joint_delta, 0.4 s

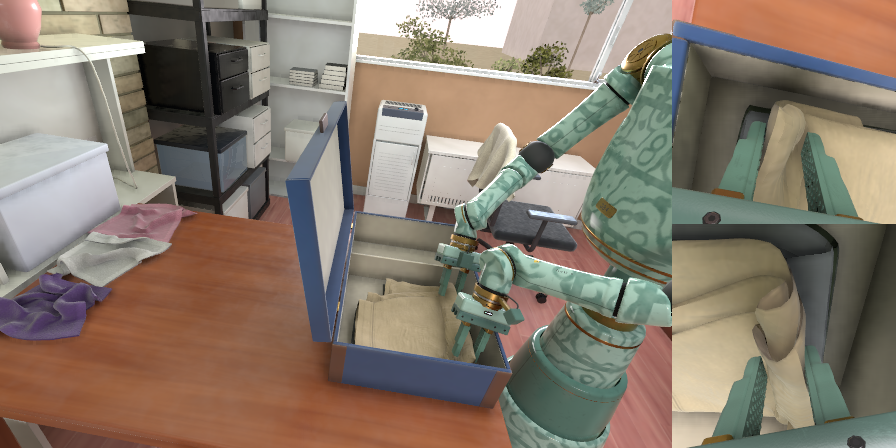R joints 29 13 -63 65 66 -53 -47, 404 -8 93, 13 47 -87, -98 -9 -20, 29. L joints 18 9 -44 71 25 -100 -20, 404 187 95, 20 37 -91, 98 -7 18, 30. Torso joints 559. Base. Camera 689 725 709, 4 -85 -52, -99 -10 9

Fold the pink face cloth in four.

R508498502496551455512514 L501488519495532453486515 B500500500
